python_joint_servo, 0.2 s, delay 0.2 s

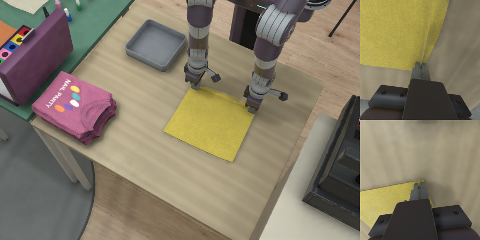R joints -24 63 39 86 0 -8 113, 318 -75 16, -1 0 -100, -100 -2 1, 4. L joints -6 60 45 90 -1 -15 -82, 304 164 16, 0 0 -100, -100 -3 0, 4. Torso joints 884. Base. Camera 1090 299 1300, -42 -24 -88, -50 87 0
right.servo_j([-0.415, 1.095, 0.689, 1.508, -0.005, -0.144, 1.968])
right.gripper.move(0.004)
left.servo_j([-0.099, 1.054, 0.784, 1.564, -0.012, -0.259, -1.425])
left.gripper.move(0.004)
torso.move(0.884)
base.move(0.000, 0.000, 0.000)

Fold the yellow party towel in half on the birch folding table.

right.servo_j([-0.396, 1.031, 0.676, 1.544, -0.018, -0.112, 1.953])
right.gripper.move(0.000)
left.servo_j([-0.091, 0.990, 0.762, 1.599, -0.016, -0.208, -1.421])
left.gripper.move(0.000)
